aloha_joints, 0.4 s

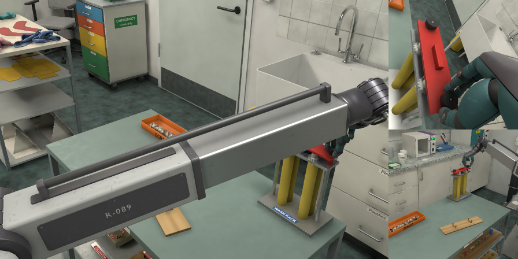R joints 2 100 306 35 -85 -68, 855 77 271, 1 0 -100, 39 92 1, 23, tips 15 28 122, 24 65 123, 6 66 123, -9 31 79, -18 32 70. Torso joints 687. Base. Camera 147 -568 818, 37 79 -49, 91 -41 2
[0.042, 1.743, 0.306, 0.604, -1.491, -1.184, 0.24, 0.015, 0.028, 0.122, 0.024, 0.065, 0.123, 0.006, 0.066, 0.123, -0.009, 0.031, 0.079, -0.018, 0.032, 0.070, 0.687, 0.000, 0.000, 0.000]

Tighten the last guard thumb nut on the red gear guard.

[-0.011, 1.756, 0.246, 0.326, -1.183, -0.540, 0.06, 0.016, 0.039, 0.118, 0.023, 0.059, 0.122, 0.006, 0.061, 0.121, -0.009, 0.031, 0.075, -0.017, 0.032, 0.068, 0.686, 0.000, 0.000, 0.000]
